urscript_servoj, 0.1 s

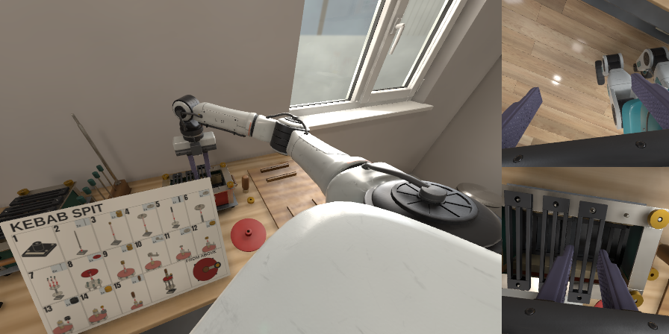R joints 77 43 -68 69 -104 99 56, 569 -341 142, 1 -1 -100, -54 -84 0, 33. L joints 12 127 26 129 -38 92 -135, 248 279 365, 0 0 -100, 0 -100 0, 128. Torso joints 338. Base. Head -52 38. Camera 123 -68 560, 49 -62 -61, -79 -61 0
servoj([1.3508, 0.7470, -1.1833, 1.2055, -1.8214, 1.7231, 0.9788]) # right
rq_move(188) # right
servoj([0.2072, 2.2233, 0.4540, 2.2511, -0.6549, 1.6050, -2.3562]) # left
rq_move(0) # left
set_torso([0.338])
set_base([0.000, 0.000, 0.0000])
set_head([-0.9092, 0.6578])

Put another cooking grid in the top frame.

servoj([1.3426, 0.7475, -1.1845, 1.2079, -1.8235, 1.7149, 0.9800]) # right
rq_move(255) # right
servoj([0.2081, 2.2228, 0.4537, 2.2516, -0.6550, 1.6052, -2.3559]) # left
set_base([0.000, 0.000, -0.0002])
